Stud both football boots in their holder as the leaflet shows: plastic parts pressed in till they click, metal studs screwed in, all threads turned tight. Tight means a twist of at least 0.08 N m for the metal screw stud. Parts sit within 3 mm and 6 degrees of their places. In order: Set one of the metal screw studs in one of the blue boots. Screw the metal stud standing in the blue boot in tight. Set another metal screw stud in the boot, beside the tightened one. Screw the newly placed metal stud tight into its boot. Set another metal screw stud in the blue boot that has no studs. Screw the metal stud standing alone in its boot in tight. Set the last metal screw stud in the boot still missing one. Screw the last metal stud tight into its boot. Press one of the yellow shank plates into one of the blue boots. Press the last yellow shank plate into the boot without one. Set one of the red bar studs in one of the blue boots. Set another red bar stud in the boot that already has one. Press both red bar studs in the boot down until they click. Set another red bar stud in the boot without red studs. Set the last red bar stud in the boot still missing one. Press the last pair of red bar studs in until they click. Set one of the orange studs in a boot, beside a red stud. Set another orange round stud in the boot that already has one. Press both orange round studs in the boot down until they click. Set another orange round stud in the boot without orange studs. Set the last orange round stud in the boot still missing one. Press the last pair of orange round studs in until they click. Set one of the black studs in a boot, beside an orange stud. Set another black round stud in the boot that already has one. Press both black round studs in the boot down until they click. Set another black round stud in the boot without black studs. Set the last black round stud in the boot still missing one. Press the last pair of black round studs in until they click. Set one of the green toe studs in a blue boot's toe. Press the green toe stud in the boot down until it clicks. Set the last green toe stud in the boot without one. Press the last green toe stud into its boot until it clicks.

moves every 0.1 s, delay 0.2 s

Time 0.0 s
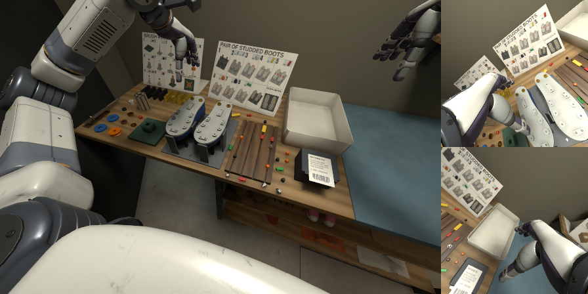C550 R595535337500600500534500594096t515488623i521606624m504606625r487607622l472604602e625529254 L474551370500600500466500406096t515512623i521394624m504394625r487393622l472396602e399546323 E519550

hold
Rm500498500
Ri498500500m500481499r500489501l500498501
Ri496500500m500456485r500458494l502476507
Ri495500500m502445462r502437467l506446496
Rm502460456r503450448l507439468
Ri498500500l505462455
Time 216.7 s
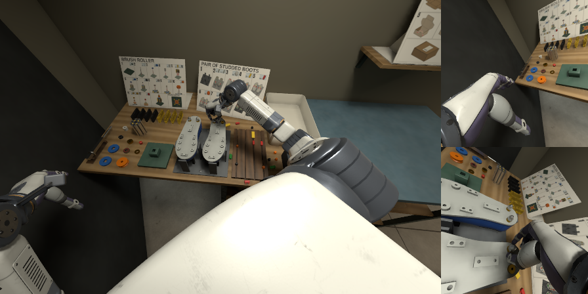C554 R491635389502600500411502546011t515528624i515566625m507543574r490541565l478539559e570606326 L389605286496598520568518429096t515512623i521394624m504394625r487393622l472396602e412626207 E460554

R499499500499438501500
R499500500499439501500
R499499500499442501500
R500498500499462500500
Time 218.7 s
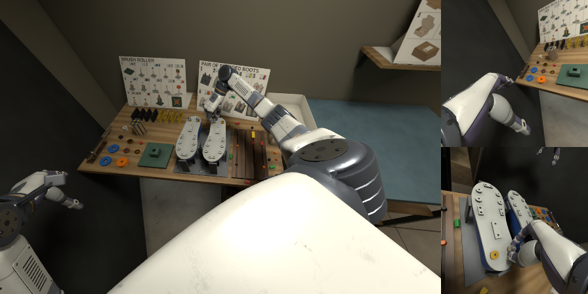C554 R491636389500600499419500441003t514533624i516559625m507544571r490540563l479539557e554596340 L389605286496598520568518429096t515512623i521394624m504394625r487393622l472396602e412626206 E460554

R500500500500527500500t503514496m500500497r500500497l500500498
R500500500501527500500
R500500500500527500500t504515496m500500497r500501497l500500498
R500500500500526500500
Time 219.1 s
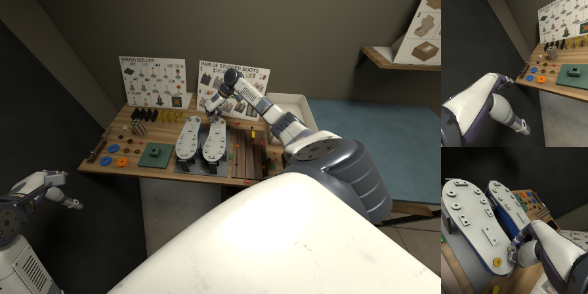C554 R491636389500600499405500470003t513534624i516559625m507544568r491540560l479540554e561598336 L389605286496598520568518429096t515512623i521394624m504394625r487393622l472396602e412626207 E460554

R500500500500527500500m500500497l500501498
R500500500500527500500e513508487
R500500500500527500500m500501498r499501499l500501499
R500500500500527500500
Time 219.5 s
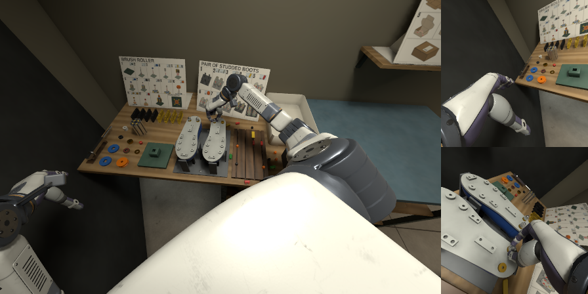C554 R491636390500600500401500511003t513534624i516559625m507544564r491541557l479540552e569602330 L389605286496598520568518429096t515512623i521394624m504394625r487393622l472396602e412626206 E460554

R500500500500499500500
Rt507515495r500502499l500501500
hold
hold
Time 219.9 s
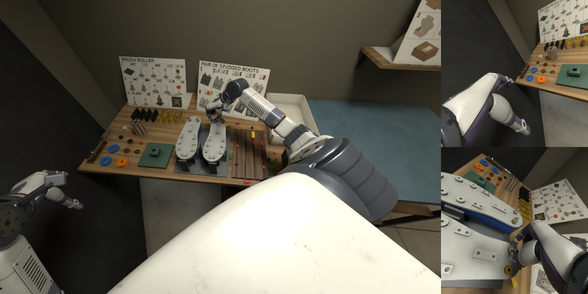C554 R491636390500600499405501532003t512534624i516559625m507545563r490542556l478541551e571603328 L389605286496598520568518429096t515512623i521394624m504394625r487393622l472396602e412626207 E460554

hold
R500500500500506500500
R500500500500511500500t506519493i503484494
R500500500500514500500t507520493i503483494
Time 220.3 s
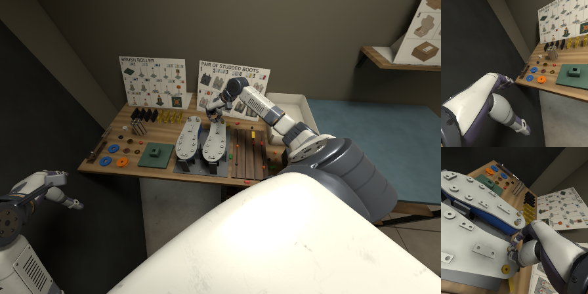C554 R491636390500600499403500523003t513534624i516559625m507545563r490543556l478542551e570602329 L389605286496598520568518429096t515512623i521394624m504394625r487393622l472396602e412626206 E460554

R500500500500515500500
R500499500500515500500i502482493
R500499500500515500500
R500499500500515500500
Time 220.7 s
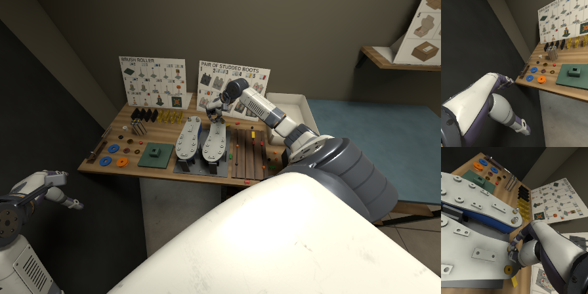C554 R491636390500600499408501539003t513534624i516559625m507545563r490543556l478542551e572603327 L389605286496598520568518429096t515512623i521394624m504394625r487393622l472396602e412626206 E460554

R499500500501515500500
R499500500501511500500
R500499500500508500500t510520493i503483493
R500499500500506500500
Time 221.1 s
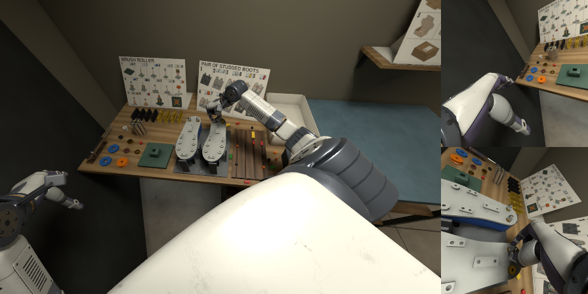C554 R491636390500600499417500556003t512534624i516558625m507545563r490543556l478542551e572605326 L389605286496598520568518429096t515512623i521394624m504394625r487393622l472396602e412626206 E460554

R500499500500505500500
R500500500500500500500
Rt512520493i503484494
hold
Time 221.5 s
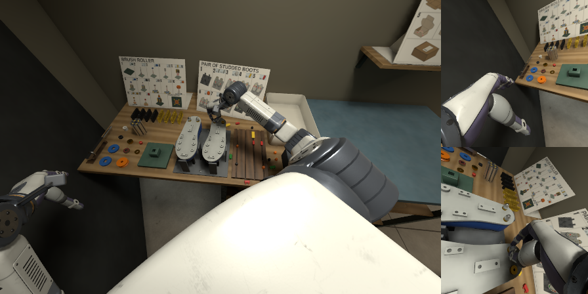C554 R491636390500600499423500564003t511534624i516558625m507545563r490543556l478542551e572606325 L389605286496598520568518429096t515512623i521394624m504394625r487393622l472396602e412626206 E460554

hold
hold
hold
Rt505509497i500492497
Rt500499500i500501500
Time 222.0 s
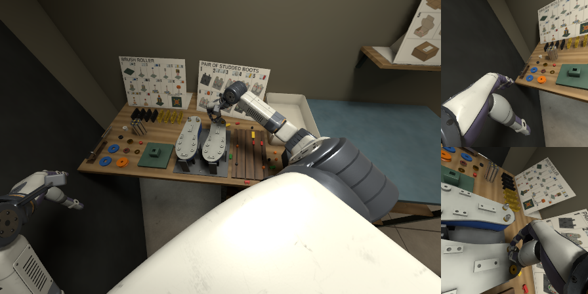C554 R491636390500600499422500562003t513534624i517558625m507545563r490543556l478542551e572606325 L389605286496598520568518429096t515512623i521394624m504394625r487393622l472396602e412626206 E460554

Rt500498500i500502500
Rt501496500i500504500
Rt502495500i499506500m500499503r500498502l500499502
Rt503496500m500499506r500499504l501498503
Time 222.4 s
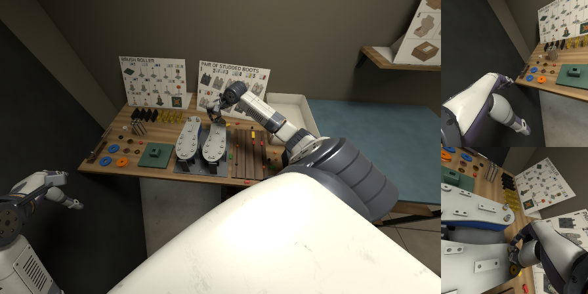C554 R491636390500600499422500562006t511531624i517560625m507545563r490543556l478542551e572606325 L389605286496598520568518429096t515512623i521394624m504394625r487393622l472396602e412626206 E460554

Rt502498500i498503500r500498507l501497504
Ri499501500m499500506l501499505
Rm499500506r500500504
Rr500500502l500500503
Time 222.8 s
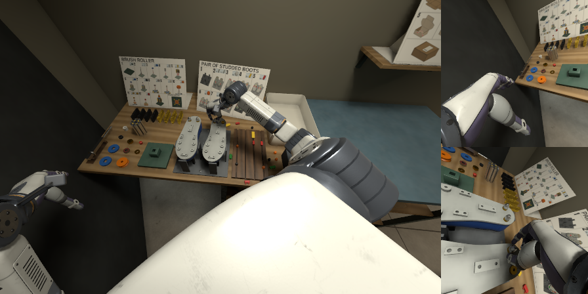C554 R491636390500600499422500562012t514527624i515566625m507544569r490541562l479539556e572606325 L389605286496598520568518429096t515512623i521394624m504394625r487393622l472396602e412626206 E460554

R500496500r500500502
R500490500m500500501l500500502
R503484497m500500501r500499501
R507480493500498500500r500499501
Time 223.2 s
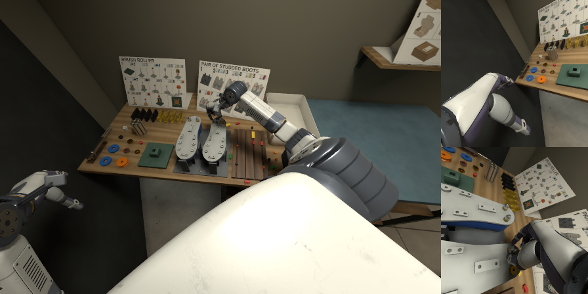C554 R491635390500600499422500562013t514527624i516566625m506544573r490541565l479539559e572606325 L389605286496598520568518429096t515512623i521394624m504394625r487393622l472396602e412626206 E460554

R515483484499496501500
R525490473498494501500
R535500463498493501500
R541507457498492501500e548490464
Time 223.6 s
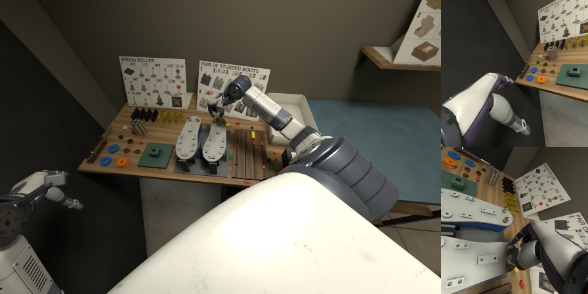C554 R495629385499600499420500560013t514527624i516566625m506543574r490540566l478539560e576603325 L389605286496598520568518429096t515512623i521394624m504394625r487393622l472396602e412626206 E460554

R544513453498491501500e546494455
R544517452497491501500
R543519453497492501500
R542521455497492501500
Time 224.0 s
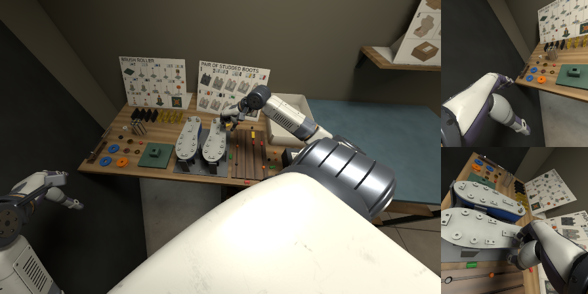C554 R511631368498600497414500551013t514527624i516566625m506543574r490540566l478539560e594600312 L389605286496598520568518429096t515512623i521394624m504394625r487393622l472396602e412626206 E460554

R543523455498492501500
R543524455498492501500
R543525455497492500500
R542526455497491500500
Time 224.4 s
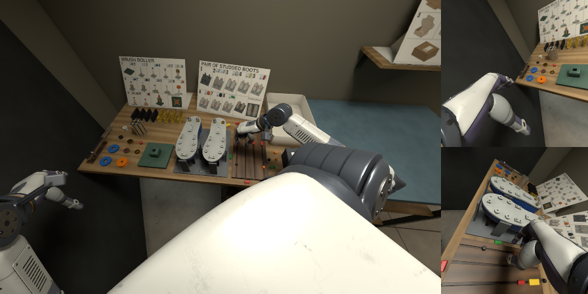C554 R529641348496600494408499540013t514527624i516566625m506543574r490540566l478539560e607599283 L389605286496598520568518429096t515512623i521394624m504394625r487393622l472396602e412626206 E460554

R541528456497491500500e506492445
R541529457497491500500e495502443
R535527463498492500500e491504453
R525523473498494501500e491506468
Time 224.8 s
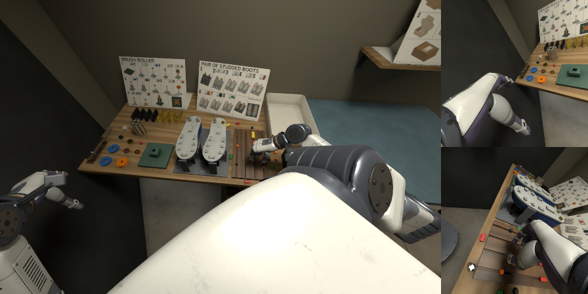C554 R543650332497599490405500530013t514527624i516566625m506543574r490540566l478539560e610597266 L389605286496598520568518429096t515512623i521394624m504394625r487393622l472396602e412626206 E460554

R514516485498496500500e494505484
R506508494499498500500
hold
hold
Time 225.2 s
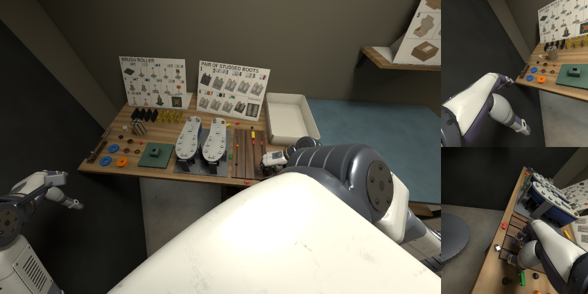C554 R552658323497599488403500523013t514527624i516566625m506543574r490540566l478539560e606599252 L389605286496598520568518429096t515512623i521394624m504394625r487393622l472396602e412626207 E460554

hold
R498501490506500498500t501498500i500502500e489505479
R497503482512501497500e478509457
R496505479517502496500e472506445
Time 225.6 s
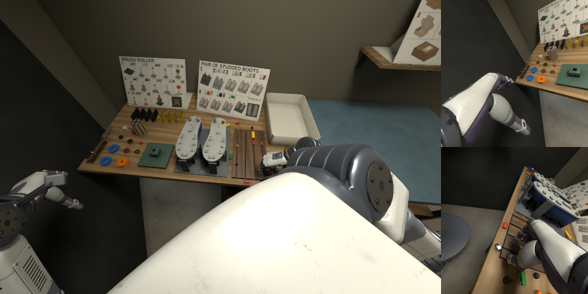C554 R552658322498599490403500523013t514527624i516567625m506543574r490540566l478539560e605600249 L389605286496598520568518429096t515512623i521394624m504394625r487393622l472396602e412626206 E460554

R497507483519502495500e480495452
R498512489515501496500i499500500e486492467
R500518494510500497500
R500518499505500499500
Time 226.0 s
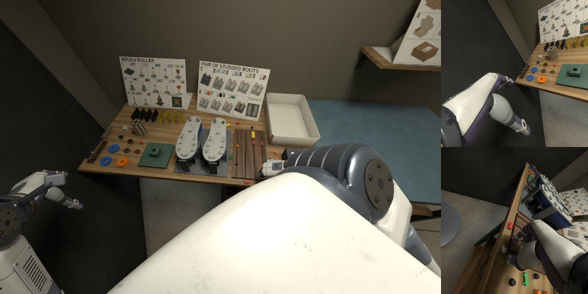C554 R551660317503599511403501525015t515525624i516568625m506544574r490540566l478539560e598600234 L389605286496598520568518429096t515512623i521394624m504394625r487393622l472396602e412626207 E460554

R500515500
R500509500
hold
hold
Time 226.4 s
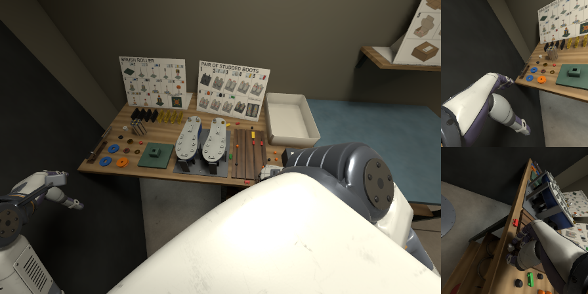C554 R551667315505598517403500525015t515525624i515568625m506544574r490540566l478539560e594600228 L389605286496598520568518429096t515512623i521394624m504394625r487393622l472396602e412626206 E460554

hold
Rt500504500i501495500
hold
Rt500504500
Rt500504500i500494500
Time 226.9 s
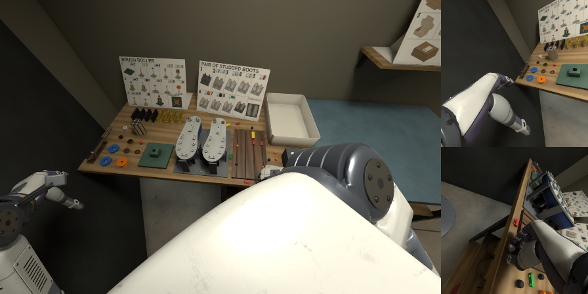C554 R551667315505598517403500525013t515527624i515567626m506544574r490540566l478539560e594601228 L389605286496598520568518429096t515512623i521394624m504394625r487393622l472396602e412626206 E460554

R500501500i500495500
Rt499503500i500494500
Rt500501500i501496499
Rt500506498i501492497m500500499r500500499l500500499
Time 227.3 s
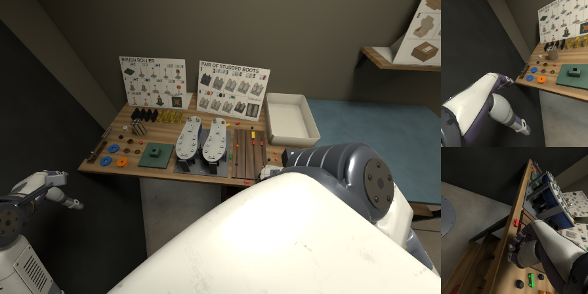C554 R551667316505598517403500525007t515531624i515563626m506544574r490540566l478539560e594601228 L389605286496598520568518429096t515512623i521394624m504394625r487393622l472396602e412626206 E460554

Rt501510497i502489496m500500497r500500497l501500497
Rt501512496i502489496
Rm500500497r500500497l501501497
Rt501511497m500500497r500500497l501500498
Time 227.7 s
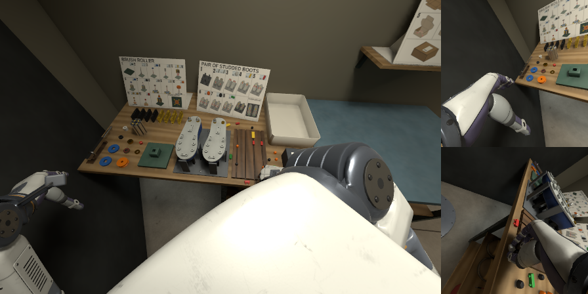C554 R551667315505598517403500525006t515531624i516560625m506544573r490540564l479539558e594601228 L389605286496598520568518429096t515512623i521394624m504394625r487393622l472396602e412626206 E460554

Rm500500497r500500497l500500498
Rm500500497r500500497l500500498
hold
Rm500500497r500501497l500501498
R500497500
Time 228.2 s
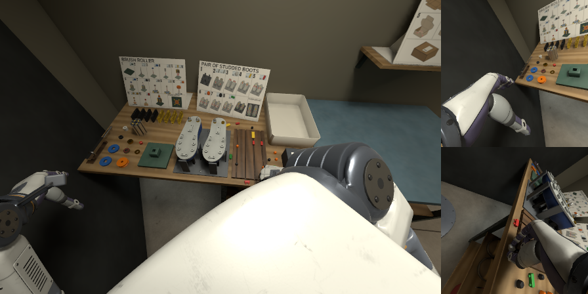C554 R551667315505598517403500525006t515532624i516560625m506544568r490540560l479540554e594601228 L389605286496598520568518429096t515512623i521394624m504394625r487393622l472396602e412626206 E460554

R500491500m500500497l500501498
R500486502499499500500t501509498i501491498m500500497r499501499l500501498
R499485504498498499500t501506499i500495499m500501498
R498488507498495498500t501505499i500496499m500501500r499502500l500500501e508502515
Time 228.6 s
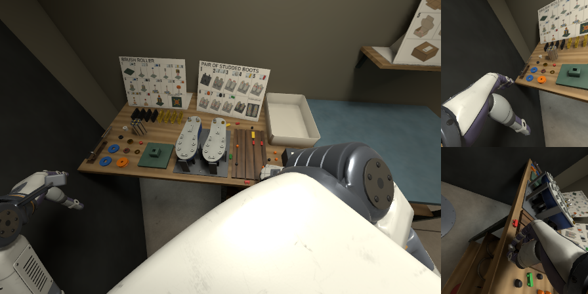C554 R551664316505599516403501525006t515531624i516561625m506544564r490541557l478541552e595600229 L389605286496598520568518429096t515512623i521394624m504394625r487393622l472396602e412626206 E460554

R497490510497493497500m500500502r500501501e507507520
R497492513496492496500r500500502l501499502e504513526
R496492515495491495500i501495499m500499502e505514532
R495493517495489495500e509511540
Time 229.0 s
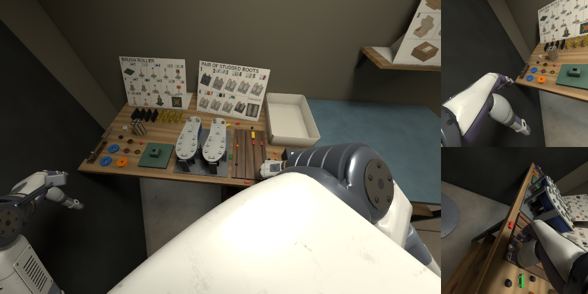C554 R550660318507599514402504518007t516531624i515561626m506544565r490542558l478541552e597601233 L389605286496598520568518429096t515512623i521394624m504394625r487393622l472396602e412626206 E460554

R494494519495488494500
R494495521495488493500
R494496522495488493500
R493496522495487493500
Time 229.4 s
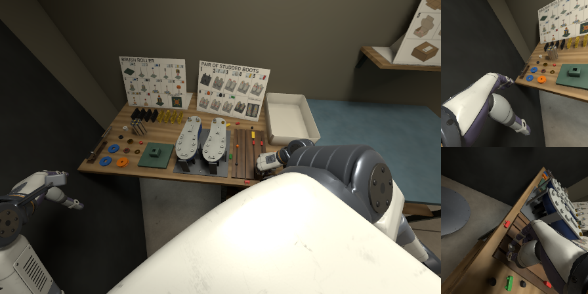C554 R549658325512599509401512503006t516531624i516561626m507544566r490542559l479540553e601605248 L389605286496598520568518429096t515512623i521394624m504394625r487393622l472396602e412626206 E460554

R493497522495487492500e508495555
R493497522496488492500e507490556
R493498522496488492500
R493499521497488492500
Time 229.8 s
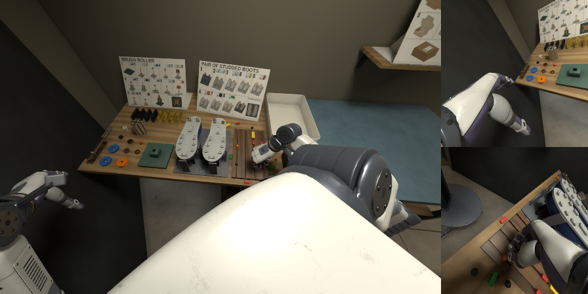C554 R547656333522598505404522485006t516531624i516561626m507544566r490542559l479540553e605604269 L389605286496598520568518429096t515512623i521394624m504394625r487393622l472396602e412626206 E460554

R494500520498489492500
R494500517498490493500i500494498m500500501r500500501
R495501515498491494500
R496501513499492494500
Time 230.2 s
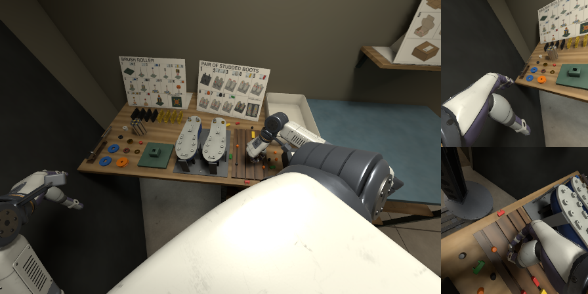C554 R545656341531595505410531470006t516531624i516561626m507544566r490542559l479540553e605600288 L389605286496598520568518429096t515512623i521394624m504394625r487393622l472396602e412626207 E460554

R496502512499493495500m500501500
R497502510500493495500
R497503508500494496500
R498504506500495496500
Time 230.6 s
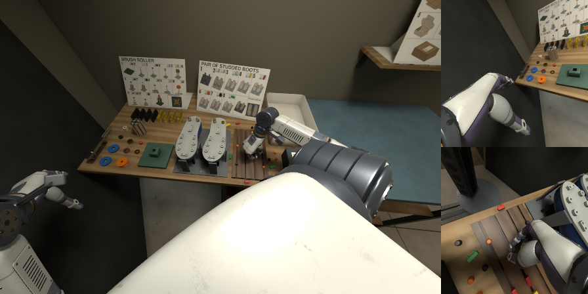C554 R543656347539592507417538458006t516531624i515561625m507544567r490542560l479540553e601598302 L389605286496598520568518429096t515512623i521394624m504394625r487393622l472396602e412626207 E460554

R498506505500496497500
R499508504500497498500
R499511501500498499500
R500510500
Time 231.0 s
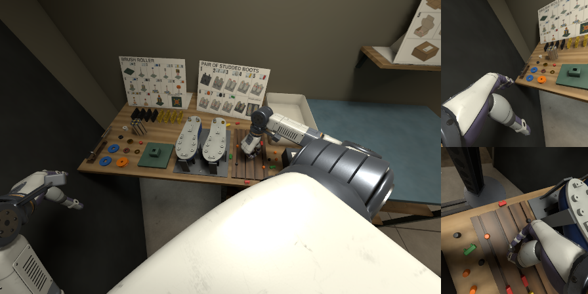C554 R543658349542590510422542454007t516531624i515561625m507544567r490542560l479540553e600598305 L389605286496598520568518429096t515512623i521394624m504394625r487393622l472396602e412626207 E460554

hold
hold
hold
Rt500504499i501496499r500500499
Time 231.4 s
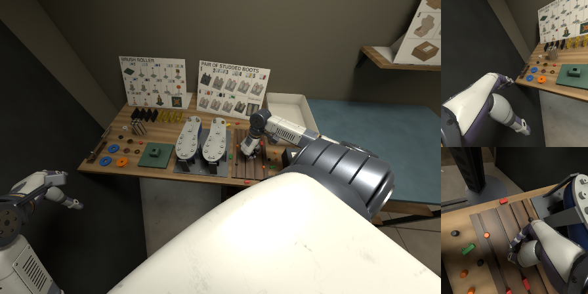C554 R543661349542590510422542453007t516531624i515561625m507544567r490542560l479540553e599599306 L389605286496598520568518429096t515512623i521394624m504394625r487393622l472396602e412626207 E460554

Rt500501500i500499500r500500499
Rt500499500i500501500r500500501
Rt500497500i499503500r500500501
Rt500495500i499504500
Rt500496500i500504500
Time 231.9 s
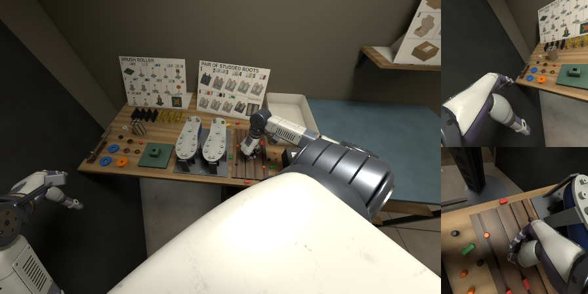C554 R543661349542590510422542453008t516530625i515562626m507544567r490541560l479540553e599599306 L389605286496598520568518429096t515512623i521394624m504394625r487393622l472396602e412626207 E460554

Rt500498500i500503500m500499503r500500502l500500502
Rm500498504
Rm500499504
Rr500500502l500500502
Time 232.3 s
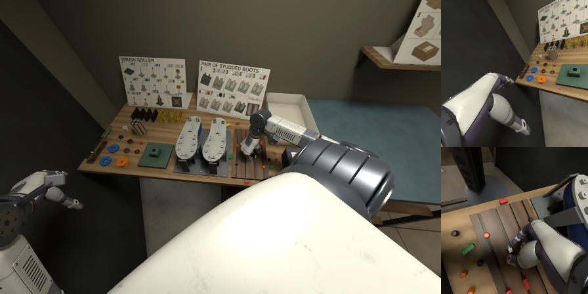C554 R543661349542590510422542453014t515526624i515567626m507544568r490541561l479540555e599599305 L389605286496598520568518429096t515512623i521394624m504394625r487393622l472396602e412626207 E460554

R500499500m500500502
R500494500m500500502r500500502l500500502
R500488500r500500502
R499486499501503504500m499501502l500500501
R498486497503505508500r500499501
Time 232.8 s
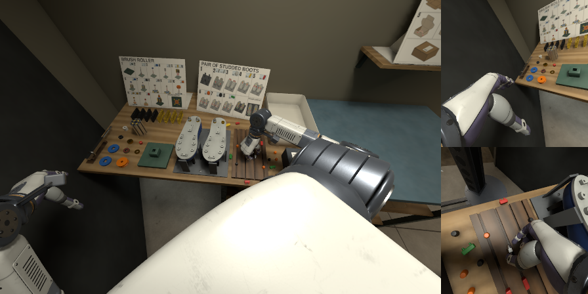C554 R543660349542590510422542453014t515526624i515567626m507543572r490541563l478540557e599598306 L389605286496598520568518429096t515512623i521394624m504394625r487393622l472396602e412626207 E460554

R496489494505508512500r500499501l500499501
R495491493507510513500
R495494492508511515500
R494495492510512516500r500500501l501500501
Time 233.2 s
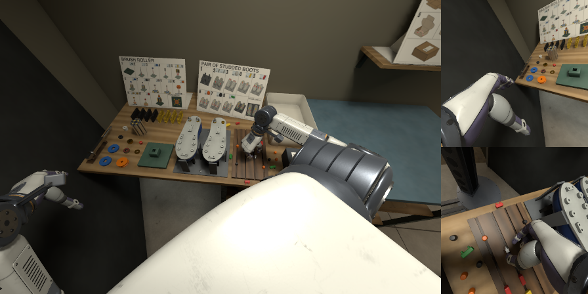C554 R541655348535593511416536459014t515526624i515567626m506544574r490541565l478540558e602598301 L389605286496598520568518429096t515512623i521394624m504394625r487393622l472396602e412626206 E460554

R494497491512514516500
R493498490514516516500
R493500489516518516500
R492501489517518515500e481519428
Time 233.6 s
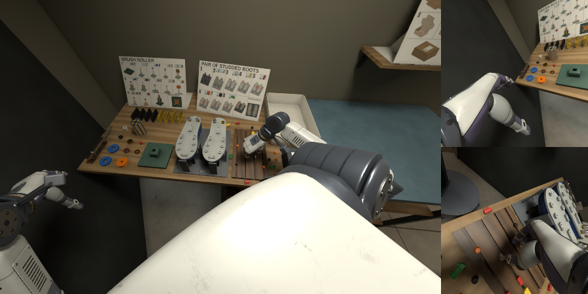C554 R538653346517597520405522478014t515526624i515567626m506544574r490540566l479539559e604603283 L389605286496598520568518429096t515512623i521394624m504394625r487393622l472396602e412626206 E460554

R494504491516516512500
R495505494512513508500
R498504497507507504500
R499502499503503502500
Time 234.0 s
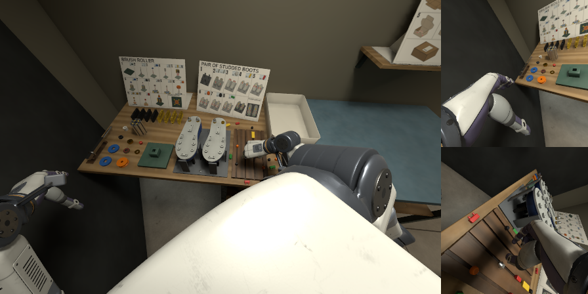C554 R535653343505593538400504504014t515526624i515567626m506544574r490540566l479539560e598610257 L389605286496598520568518429096t515512623i521394624m504394625r487393622l472396602e412626207 E460554

R500501500
hold
hold
hold
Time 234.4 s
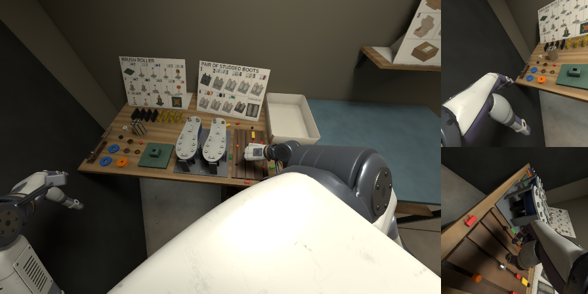C554 R535654342505590543401500511014t515526624i515567626m506544574r490540566l479539560e595611250 L389605286496598520568518429096t515512623i521394624m504394625r487393622l472396602e412626206 E460554

hold
Re514489508
Re528477517
Re534468523
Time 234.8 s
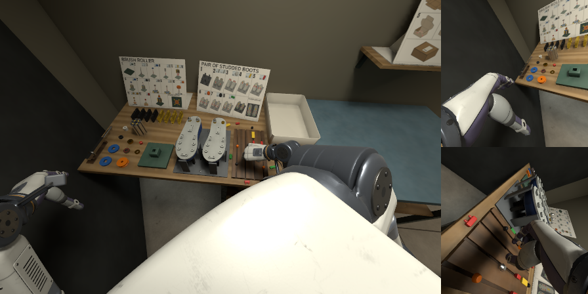C554 R535654342505590543401500511014t515526624i515567626m506544574r490540566l479539560e595611250 L389605286496598520568518429096t515512623i521394624m504394625r487393622l472396602e412626206 E460554

Re531467525
Re528466526
Re525467527
Re521468527
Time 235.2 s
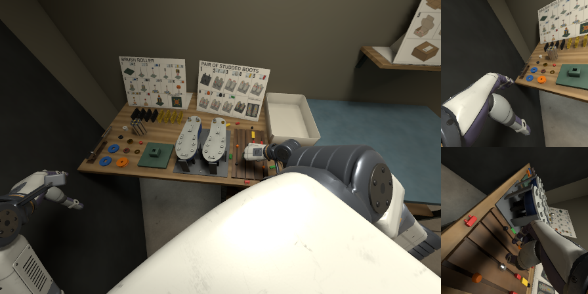C554 R535654342505590543401500511014t515526624i515567626m506544574r490540566l479539560e609598260 L389605286496598520568518429096t515512623i521394624m504394625r487393622l472396602e412626206 E460554

Re513477520
hold
hold
hold
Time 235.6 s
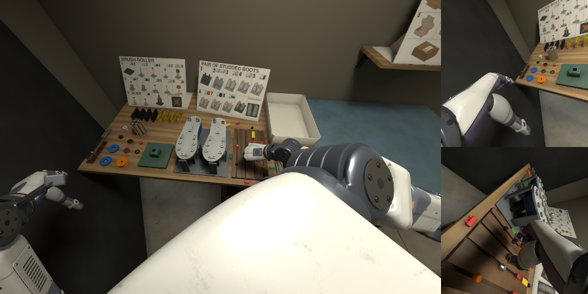C554 R535654342505590543401500511014t515526624i515567626m506544574r490540566l479539560e614589267 L389605286496598520568518429096t515512623i521394624m504394625r487393622l472396602e412626206 E460554

R509501506505500499500
R518502512510501499500
R520504512516502498500
R516505509520503498500
